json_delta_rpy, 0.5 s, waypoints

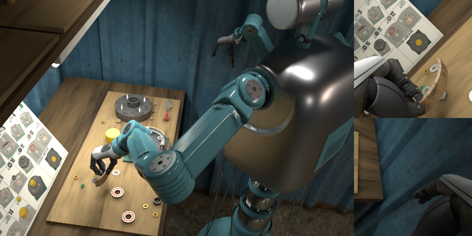R 454 -171 253, 0 0 -100, 100 0 0, 96, tips 15 -12 123, 21 106 124, 4 106 125. L 323 513 101, -2 5 -100, -75 -67 -2, 0, tips 15 -39 124, 22 -53 126, 3 -55 125. Base. Camera -364 869 962, 56 -54 -63, -65 -76 7

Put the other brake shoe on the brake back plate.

{"right": {"position": {"x": -0.1, "y": -0.2, "z": -0.5}, "rotation": {"roll": -0.1, "pitch": 0.0, "yaw": 0.0}}, "left": {"position": {"x": 14.7, "y": -61.0, "z": 16.4}, "rotation": {"roll": -3.3, "pitch": -3.0, "yaw": -43.3}, "thumb": {"thumb_x": 4.4, "thumb_y": -26.6, "thumb_z": -12.0}, "index": {"index_x": -2.0, "index_y": 17.9, "index_z": -8.2}, "middle": {"middle_x": 0.7, "middle_y": 8.0, "middle_z": -4.1}}, "base": {"forward": -0.1, "left": 0.0, "turn_left": 0.0}}
